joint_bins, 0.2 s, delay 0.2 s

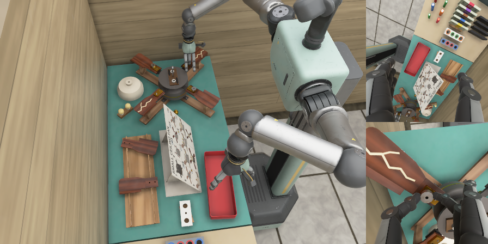R joints 72 76 -102 83 -59 3 9, 426 -543 148, 0 7 -100, 2 100 7, 22, tips 0 -21 144, 23 84 143, 0 18 146, -23 79 144. L joints 161 61 -147 122 -84 29 -23, 407 380 499, 0 0 -100, 94 35 0, 126, tips 0 76 145, 23 -74 147, 0 -74 147, -23 -74 147. Torso joints 929. Base. Camera 632 833 1565, -7 -55 -83, -99 13 0

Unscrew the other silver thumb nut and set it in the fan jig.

145 122 107 127 125 129 45 15 128 128 128 128 128 128 128 128 128 128 128 128 129 128 128 128 127 129 128 255 128 128 128 128 128 128 128 128 128 128 128 128 126 128 128 128
